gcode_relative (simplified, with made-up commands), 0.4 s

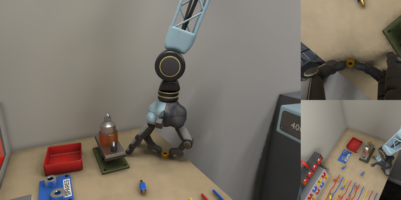R 465 -236 15, 3 -1 -100, 81 -58 3, 23, tips 0 -25 158, 30 108 170, 0 20 160, -30 108 170. Camera 666 325 368, -25 -92 -29, -97 26 0

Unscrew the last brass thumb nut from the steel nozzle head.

G91 G1 X0.3 Y-0.1 Z39.0 A0.0 B0.0 C0.0 S26.2
M100 (thumb) 0.0 1.4 0.0
M100 (index) 0.0 10.7 -9.1
M100 (ring) 0.0 10.7 -9.1
